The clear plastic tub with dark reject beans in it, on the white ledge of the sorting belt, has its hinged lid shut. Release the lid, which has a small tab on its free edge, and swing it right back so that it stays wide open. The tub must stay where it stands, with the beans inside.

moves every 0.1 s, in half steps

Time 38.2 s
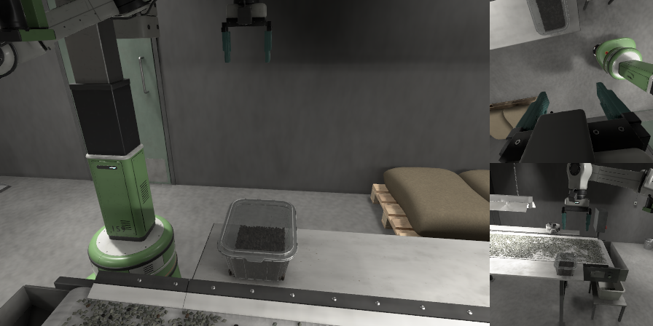C524 R502521454500600500401500514094e422478482

R500500500500500500482
R510506484493506496500
R526518459480514489500
R536524441473518485500
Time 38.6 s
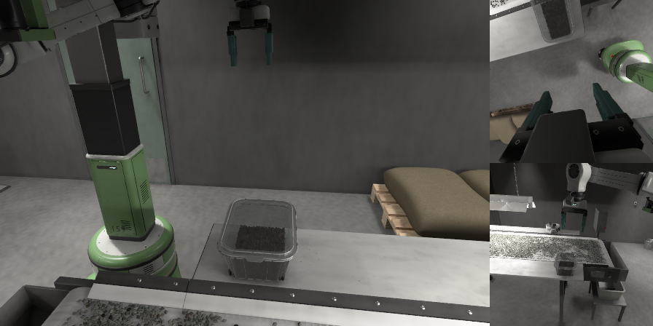C524 R505523448504599491402506520077e422480482

R538526435471518485500
R538522433471518485500
R536522434469518485500
R534520434469516483500
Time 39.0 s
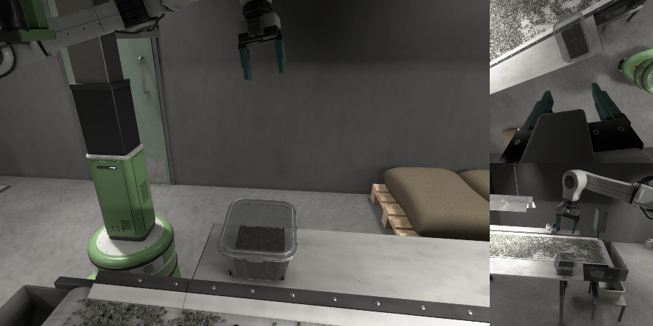C524 R513528434512594468407522530076e425488481

R531518435471514483500
R530516433471514483500
R530516433470514481500
R530514433468514480500
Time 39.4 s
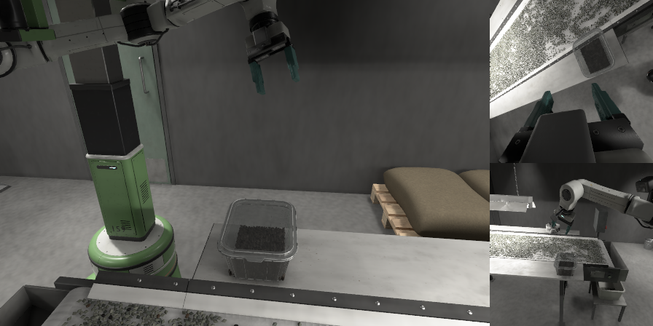C524 R519532420519583447415541532076e428496480

R528512431468512480500
R526512430468510480500
R524510430468510478500
R522508431468508478500
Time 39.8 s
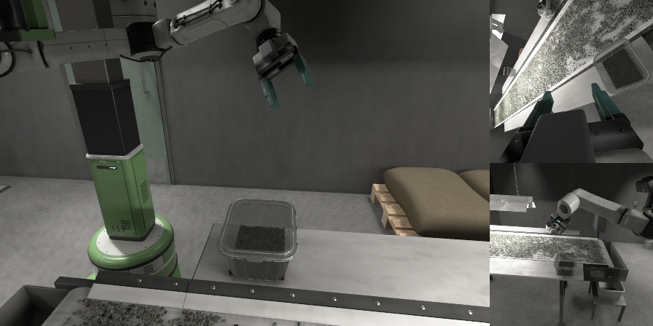C524 R525535405525564428425560527076e430507477

R520508433468506478500
R519506435470504481500
R519506435470502481500
R517506436470500479500
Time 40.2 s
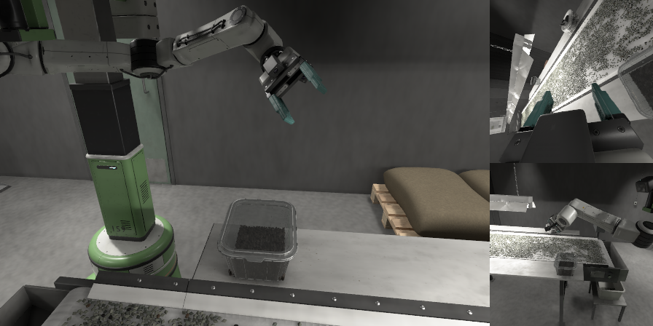C524 R529536392530545416434573516076e431519473

R514504438469498476500
R512502437468496478500
R511504437468494478500
R508504438468492478500
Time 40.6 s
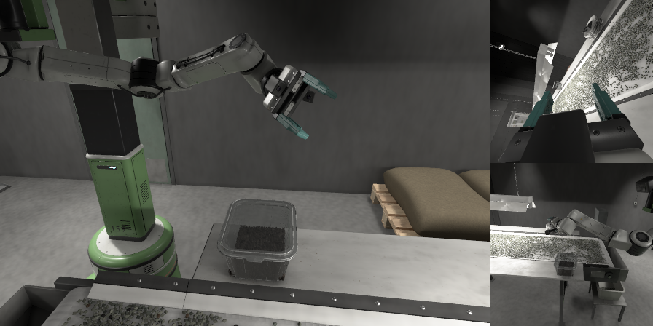C524 R532537379538520410446584496076e431532467

R506506440470490479500
R503506443470486481500
R500508445470482481500
R498510448471478483500
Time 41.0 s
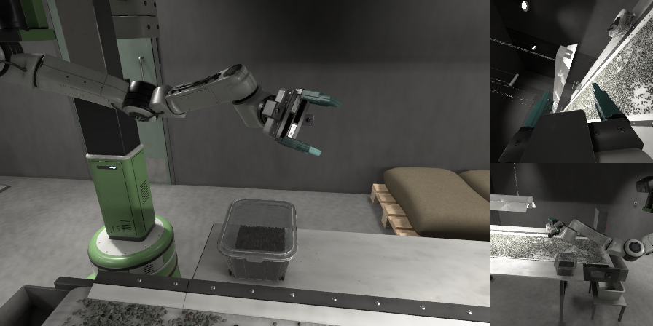C524 R533539365549490413463588469076e428546457

R495512450475476484500
R492516455476474486500
R489520460478472489500
R483524465479468491500
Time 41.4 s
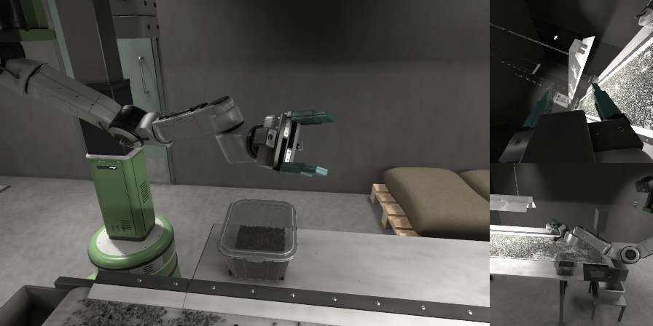C524 R531542356563472428479584449076e422561445

R479526468482466496500
R475532474486464499500
R472534481489464502500
R464540486493464504500
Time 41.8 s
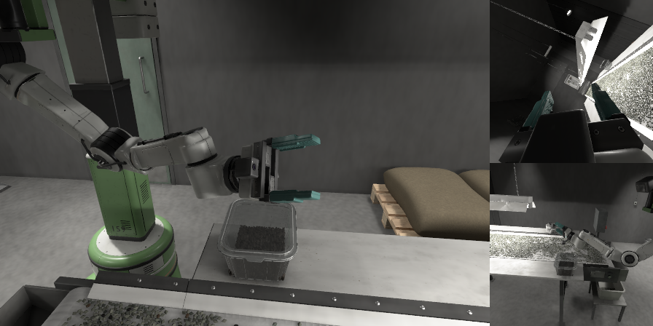C524 R526549351577466446492579439076e412573434

R461540491496462507500
R458546494500462510500
R455548500503466515500e471526485
R453548508506468518500
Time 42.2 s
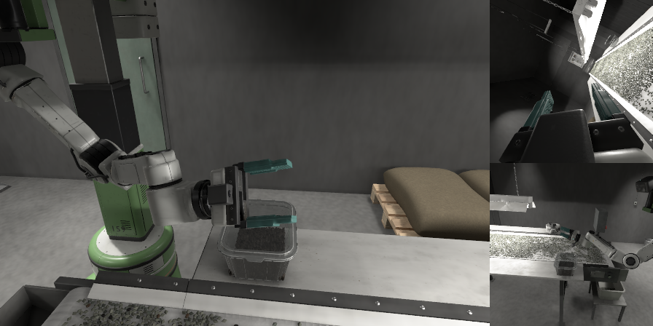C524 R516559350592474472503579439076e405580430

R452546513508468518500
R449550515510470521500
R448550521511470523500
R445550524513472524500
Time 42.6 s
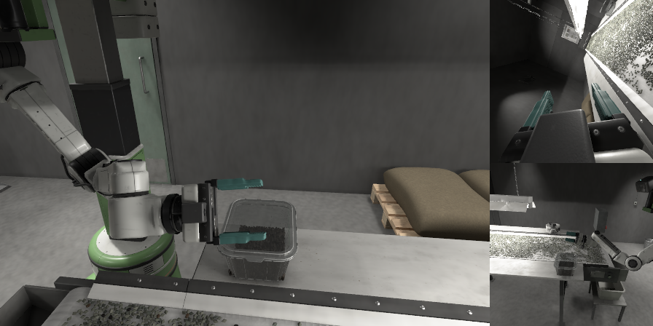C524 R505570354599491491503584446076e397585428

R442548528515476524500
R448542529513480524500
R457534525512484519500
R469526519509488514500
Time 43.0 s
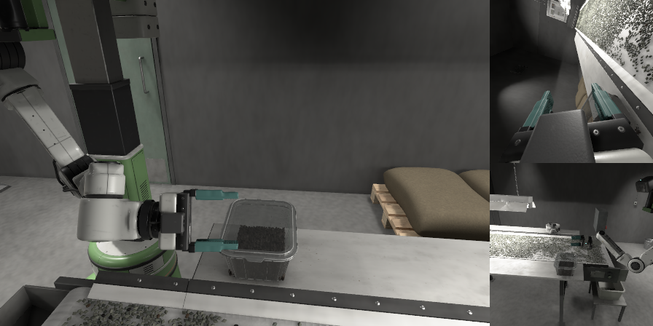C524 R494579359600507505496589455076e390590428

R478518515506492512500
R488510509504494507500
hold
R500500502
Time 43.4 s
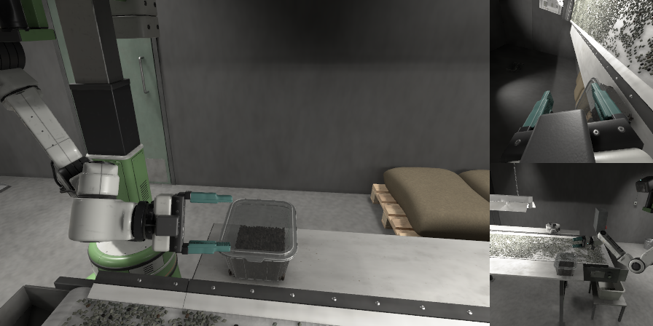C524 R492581361599511508494590457076e389591427

hold
hold
hold
R507520506492502500500
R513542513485504501500
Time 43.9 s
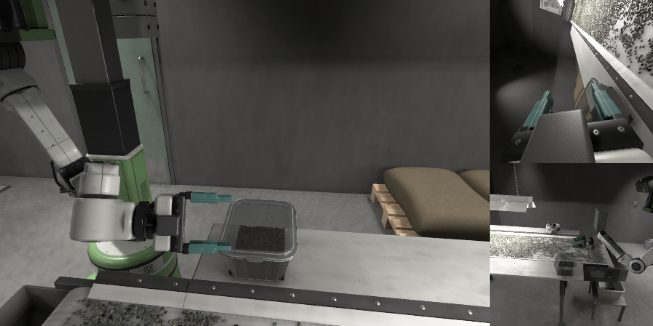C524 R493582361599511507494589455076e388591428

R516552518484504500500e492510519
R519552517482504498500
R519556515476506498500
R520556513471506500500
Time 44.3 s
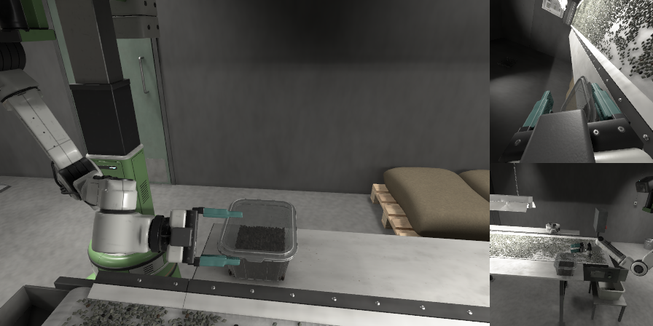C524 R497594365599511502492582443076e386593431

R523544518467506499500
R522534521467508499500
R519522523467508499500
R515514522470506497500
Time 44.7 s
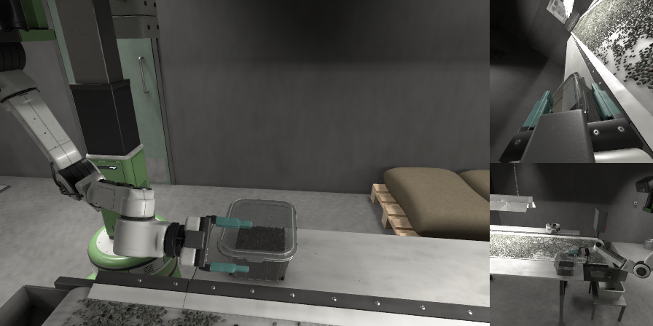C524 R501602369599510495490566426076e384595434

R512510519473504500500
R507506516477502503500
R504502511477500503500
R501502506477500503500
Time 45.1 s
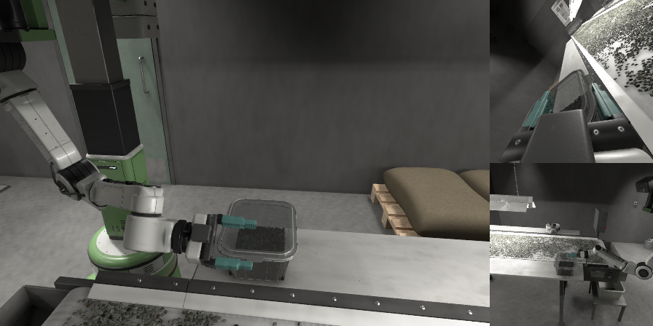C524 R503603372599509492488551415076e382596435

R501502502479500501500
R500500502483500502500
hold
hold
